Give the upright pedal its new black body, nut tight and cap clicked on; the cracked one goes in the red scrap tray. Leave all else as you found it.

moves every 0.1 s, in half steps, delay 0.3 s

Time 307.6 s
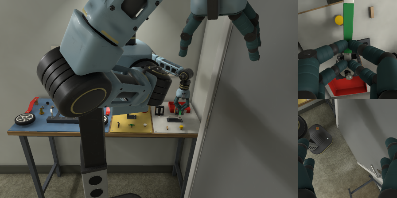C528 R539518347531586541589488456112t519434631i519566631m481566631r481434631e476531325 L564648513499600500402499518000t519508627i519493627m481493628r481508627e499578551

hold
hold
hold
L504498499502488499500
L509498499502476499500
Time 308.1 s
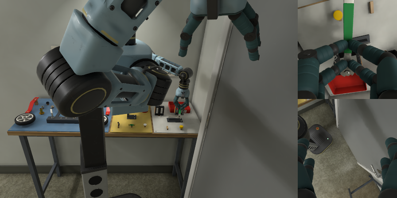C528 R539518347531586541589488456112t519434631i519566631m481566631r481434631e476531325 L564648516499600500402499518000t519508627i519493627m481493628r481508627e498577552

L513498498500466500500
L515498497500460500500
L519498499500450500500
L526500502500438500500
L529500504500428500500
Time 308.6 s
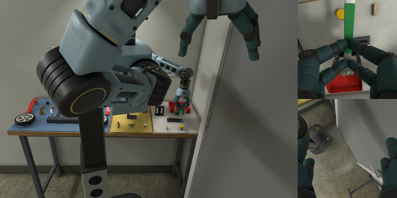C528 R539518347531586541589488456112t519434631i519566631m481566631r481434631e476531326 L565648516499600500400499505000t518509627i519494627m481493628r481508628e500578551

L529498507500424497500
L528498509500422497500
L527498511500426497500
L527498508500436500500
L528498502500448500500
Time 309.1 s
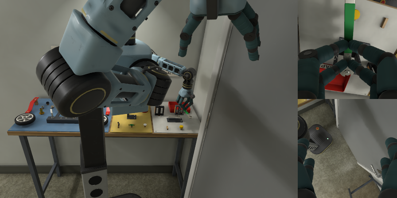C528 R539518347531586541589488456112t519434631i519566631m481566631r481434631e476531326 L570648516499600500407499462000t518508627i519494627m481493628r481508628e503580549

L532498490
L533498484
L526498485500494497500
L515498490
hold
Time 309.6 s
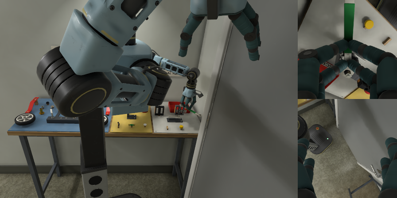C528 R539518347531586541589488456112t519434631i519566631m481566631r481434631e476531326 L576648516499600500424499434000t518508627i519494627m481493628r481508628e507581546

hold
L497498500500500500500
hold
hold
L510484493
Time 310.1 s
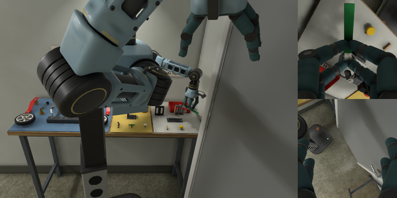C528 R539518347531586541589488456112t519434631i519566631m481566631r481434631e476531326 L579648515500600500425500434000t518508627i519494627m481493628r481508628e509581545

L524470493500506500500
L539466514500536500500
L546474546500572500500
L545498571500602500500
L539524580499610498500
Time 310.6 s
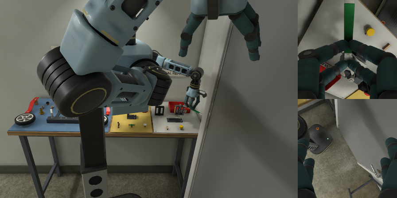C528 R539518347531586541589488456112t519434631i519566631m481566631r481434631e476531326 L582645515500600500422500437000t518508627i519494627m481493628r481508628e512580543

L527562564499584498500
L515594543500550497500
L505618521
L501626509
L498618501
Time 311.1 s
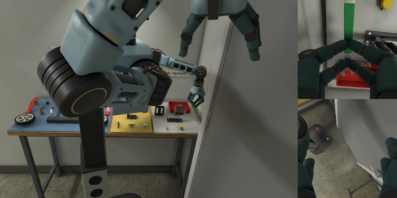C528 R539518347531586541589488456112t519434631i519566631m481566631r481434631e476531326 L589651527499600499400499491000t518508627i519494627m481493628r481508628e516579540

L497604500
L494580499
L496558501i500539462m500540461r500459461
L497538500500500500500t500479487i500531476m500532475r500467475
L497524500t500496499i500509496m500509495r500490495
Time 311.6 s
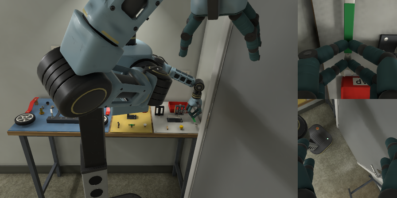C528 R539518347531586541589488456112t519434631i519566631m481566631r481434631e476531326 L590673528500600500400500494000t518508627i519494627m481493628r481508628e519588531

Lt500510503i500489503m500489502r500510502
Lt500513504i500485504m500486503r500513503
Li500483504m500484504r500515504
L498500501t500505501i500491502m500492502r500508502
Li500497501r500502501
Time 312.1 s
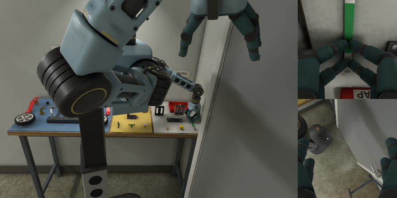C528 R539518347531586541589488456112t519434631i519566631m481566631r481434631e476531326 L589678528499600500400499494012t518515630i519488629m481487629r481513629e521590527

hold
L498496501i500501500
L497474500
L497444500
L497402500
L497370502
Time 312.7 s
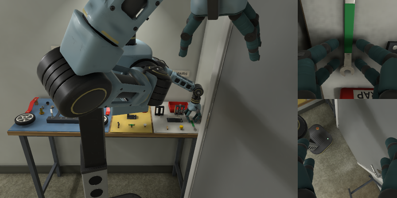C528 R539518347531586541589489456112t519434631i519566631m481566631r481434631e476531326 L589678528500600500400499494025t518520631i519480631m481480631r481520631e521589528

L488350504
L473348504500492500500i500502500m500501500r500498500
L444376507500458500500t500494498i500511496m500510497r500489496
L412412507500416500500t500499500i500502500m500501500r500498500
L382450509498380501500t500491497i500513495m500513495r500486495
